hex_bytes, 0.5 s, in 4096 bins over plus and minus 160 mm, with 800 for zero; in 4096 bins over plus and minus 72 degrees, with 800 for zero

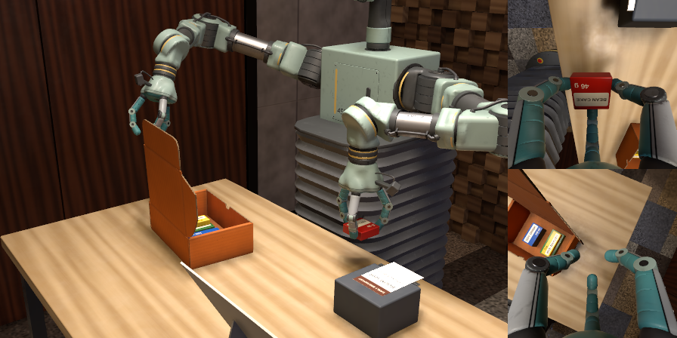R -277 429 1476, -24 87 -44, -53 26 81, 44, tips 0 -30 147, 26 15 146, -26 15 147. L 222 552 1161, 0 100 0, -41 0 -91, 54, tips 0 37 146, 35 -20 146, -24 -14 146. Base. Camera 657, 0 34 94, 100 1 0

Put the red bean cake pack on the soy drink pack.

8007FD800800800800B128008008008008008008008008003898537D97D378C800B98800800800800800800800800800800800800
